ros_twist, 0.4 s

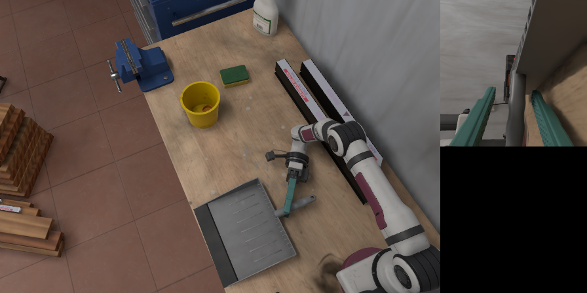R 260 125 929, -78 63 -7, 3 -8 -100, 50. Camera 64 361 1907, 43 -13 -89, -40 -91 -5

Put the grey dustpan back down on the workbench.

twist: {linear: {x: 0.101, y: -0.034, z: 0.054}, angular: {x: 0.00, y: 0.00, z: 0.00}}
gripper: {position: 0.050}
